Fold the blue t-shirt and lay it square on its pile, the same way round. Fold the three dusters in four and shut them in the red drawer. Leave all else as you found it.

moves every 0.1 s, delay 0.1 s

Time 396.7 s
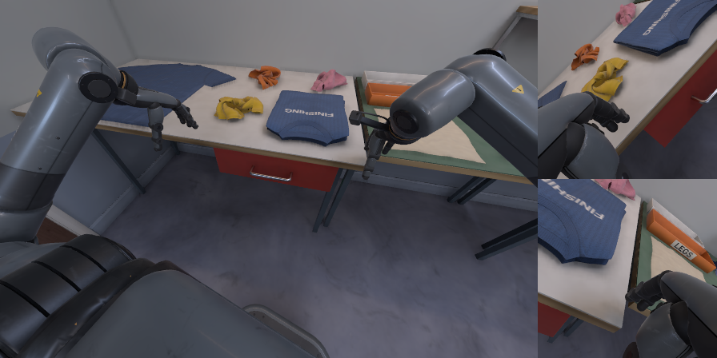C548 R566583340500600499545501589096t517487622i529606624m506607625r482607621e613557254 L437572355501600500455500411096t517513622i529394623m506393625r482393621e385578274 E527547

hold
R500499500 L500499500
R500496500e500496500 L500496500e500496500
R500491500e500491500 L500491500e500491500
R500487499e500487500 L500487499e500487499
R500484499e500484500 L500484499e500484499
R500480500e500480500 L500480500e500481500
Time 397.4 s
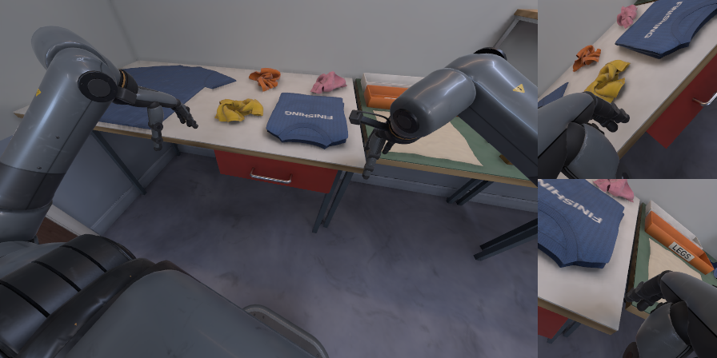C548 R566582340500600499545501589096t517487622i529606624m506607625r482607621e613557254 L437572355501600500455500411096t517513622i529394623m506393625r482393621e385578274 E527547

R500476500e500478500 L500477500e500478501
R500473500e500476501 L500474500e500476503
R500475500e500477501 L500475500e500477503
R500480500e500480500 L500479500e500480500
R500480500e500480500 L500480500e500480500
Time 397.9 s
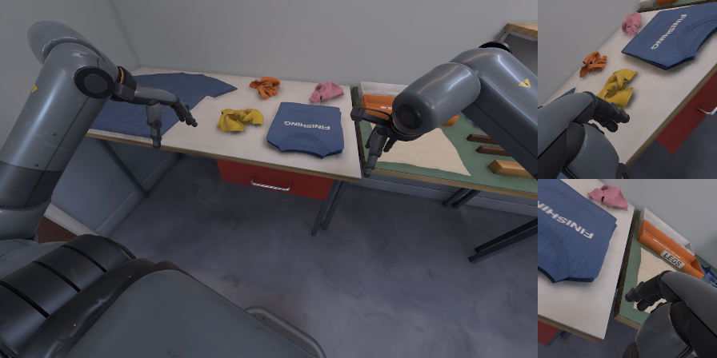C548 R566581340500600499545501589096t517487622i529606624m506607625r482607621e613556254 L437570355501600500454500411096t517513622i529394623m506393625r482393621e385578275 E527547

R500480500e500480500 L500480500e500480500
R500480500e500480500 L500480500e500480500
R500481500e500480500 L500480500e500480499
R500480500e500479500 L500479500e500479499
R500478500e500478500 L500478499e500478500
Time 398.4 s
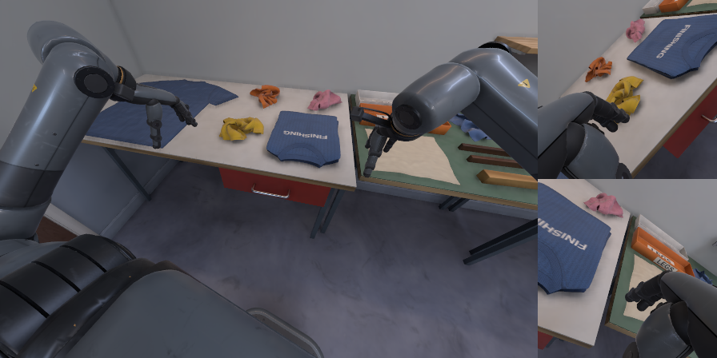C548 R566581340500600499545501589096t517487622i529606624m506607625r482607621e613556254 L437570355501600500455500411096t517513622i529394623m506393625r482393621e385578275 E527547

R500479500e500479500 L501479499e500479500
R500478499e500479500 L500479500e500479500
R500479499e500479500 L500479500e500479500
R500480500e500480500 L500480500e500480500
R500481500e500481500 L500481500e500481500
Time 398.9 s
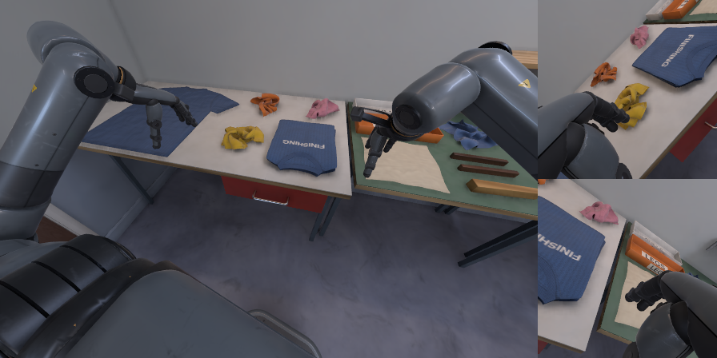C548 R566581340500600499545501589096t517487622i529606624m506607625r482607621e613556254 L437570355501600500455500411096t517513622i529394623m506393625r482393621e385578275 E527547

R500481500e500481500 L500481500e500481500
R500481500e500481500 L500481500e500481500
R500480500e500480500 L500480500e500480500
R500480500e500480500 L500480500e500480500
R500480500e500480500 L500480500e500480500
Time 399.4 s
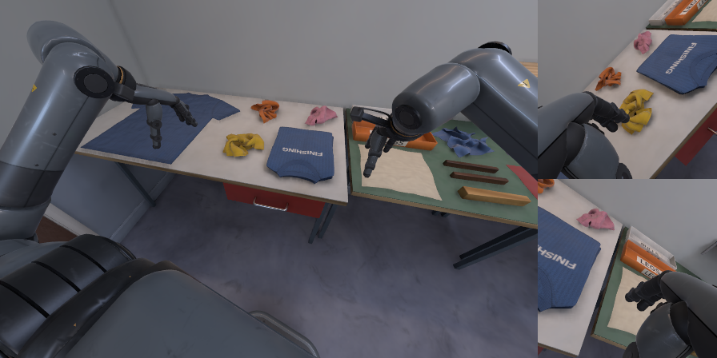C548 R566581340500600499545501589096t517487622i529606624m506607625r482607621e613556254 L437570355501600500455500411096t517513622i529394623m506393625r482393621e385577275 E527547

R500480500e500480500 L500480500e500480500
R500480500e500480500 L500480500e500480500
R500480500e500481500 L500480499e500481500
R500481500e500481500 L500481499e500481500
R500481499e500481500 L500481500e500481500
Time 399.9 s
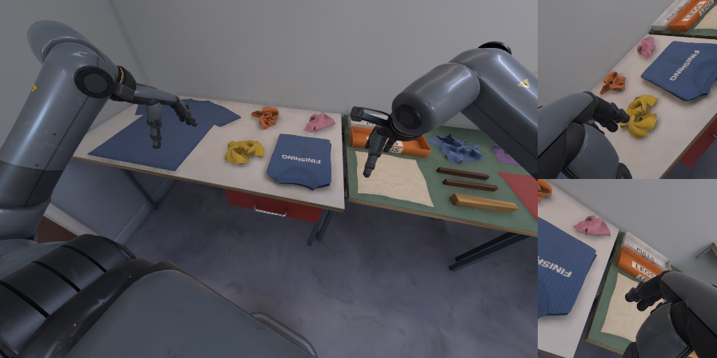C548 R566581340500600499545501589096t517487622i529606624m506607625r482607621e613556254 L437570355501600500455500411096t517513622i529394623m506393625r482393621e385577275 E527547

R500482499e500481499 L500482500e500481500
R500482500e500482500 L500482500e500482500
R500482500e500483500 L500483500e500483500
R500483500e500483500 L500483500e500483500
R500485500e500484499 L500485500e500484499
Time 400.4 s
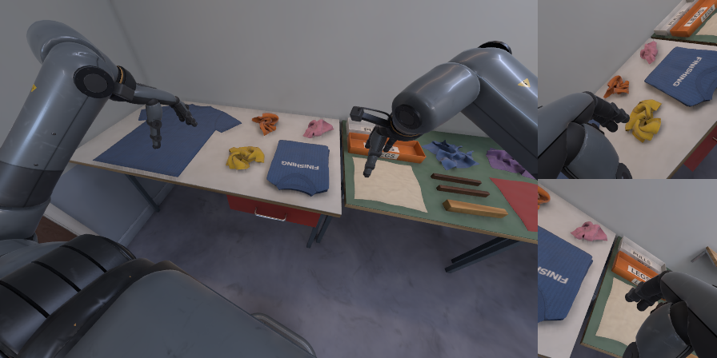C548 R566581340500600499545501589096t517487622i529606624m506607625r482607621e613556254 L437570355501600500455500411096t517513622i529394623m506393625r482393621e385577275 E527547

R500488500e500486499 L500488500e501485497
R500493500e500491499 L501493499e500490496
R500497500 L501497499
hold
hold
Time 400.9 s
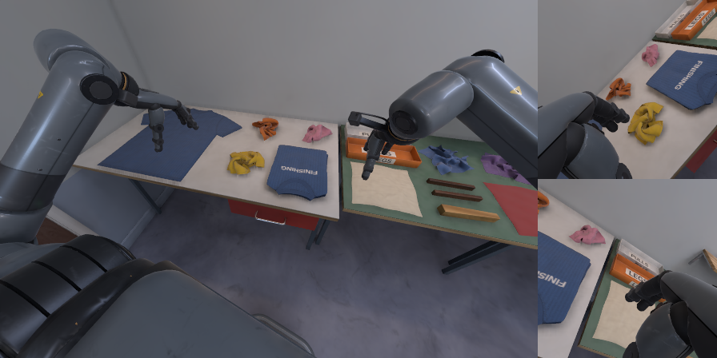C548 R566583340500600499545501589096t517487622i529606623m506607625r482607621e613557254 L437572355501600500454500411096t517513622i529394623m506393625r482393621e385579274 E527547

hold
hold
E502500
E519499
E548498
E580496
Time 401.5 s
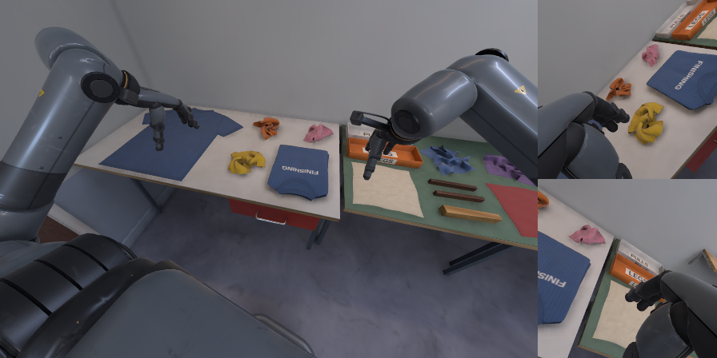C548 R568583339500600499547501588096t517487622i529606623m506607625r482607621e613557252 L439572356501600500453500412096t517513622i529394623m506393625r482393621e386578276 E528547

E601495
E604495
E586496
E553497
hold
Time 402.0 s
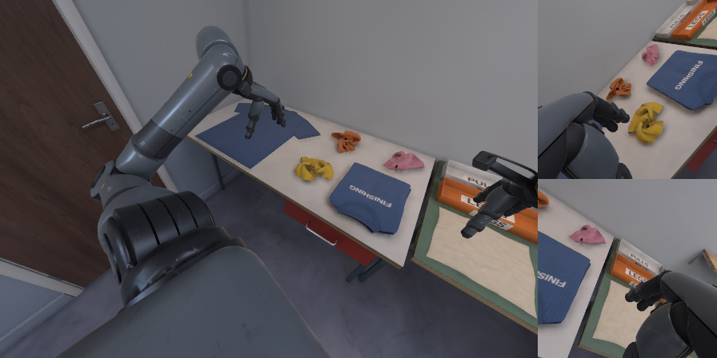C546 R610583296500600499582501558096t517487622i529606623m506607625r482607621e611558198 L504572369501600500418500443096t517513622i529394623m506393625r482393621e420579322 E555546

hold
hold
hold
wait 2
B500500501
B504500506
